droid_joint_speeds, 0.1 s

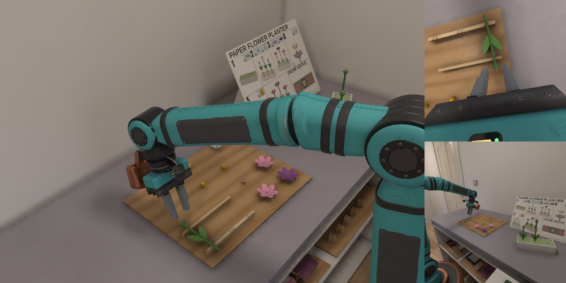R joints -34 4 107 4 89 11, 501 312 71, -32 -12 -94, -36 93 0, 30. Camera -219 568 819, 73 -36 -58, -45 -89 -1

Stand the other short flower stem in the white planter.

[0.03, 0.12, 0.06, 0.08, 0.09, 0.00, 0.72]
